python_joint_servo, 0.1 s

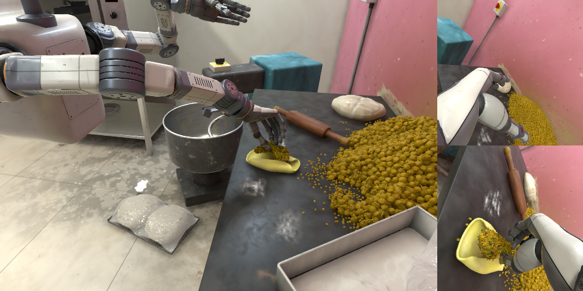R joints 94 -4 -122 59 -114 25 -165, 605 105 869, 49 -17 -85, 41 91 6, 16, tips 16 31 124, 21 66 125, 4 58 125, -12 57 122, -28 59 109. L joints 57 63 -19 136 33 -98 135, 474 272 1201, 90 -34 -26, -34 -94 5, 96, tips 15 12 123, 21 -106 124, 4 -106 125, -13 -107 122, -28 -104 102. Torso joints 528. Camera 600 -588 1285, -18 83 -53, 98 21 -1
right.servo_j([1.644, -0.062, -2.127, 1.023, -1.984, 0.439, -2.872])
right.gripper.move(0.016)
right.move_thumb(0.016, 0.031, 0.124)
right.move_index(0.021, 0.066, 0.125)
right.move_middle(0.004, 0.058, 0.125)
right.move_ring(-0.012, 0.057, 0.122)
right.move_little(-0.028, 0.059, 0.109)
left.servo_j([1.001, 1.098, -0.325, 2.373, 0.580, -1.713, 2.356])
left.gripper.move(0.096)
left.move_thumb(0.015, 0.012, 0.123)
left.move_index(0.021, -0.106, 0.124)
left.move_middle(0.004, -0.106, 0.125)
left.move_ring(-0.013, -0.107, 0.122)
left.move_little(-0.028, -0.104, 0.102)
torso.move(0.528)

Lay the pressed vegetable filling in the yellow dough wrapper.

right.servo_j([1.548, -0.058, -2.059, 0.977, -2.088, 0.449, -2.883])
right.gripper.move(0.013)
right.move_thumb(0.015, 0.032, 0.124)
right.move_index(0.020, 0.065, 0.125)
right.move_middle(0.004, 0.057, 0.125)
right.move_little(-0.028, 0.059, 0.110)
left.servo_j([1.003, 1.091, -0.320, 2.371, 0.580, -1.718, 2.349])
torso.move(0.527)
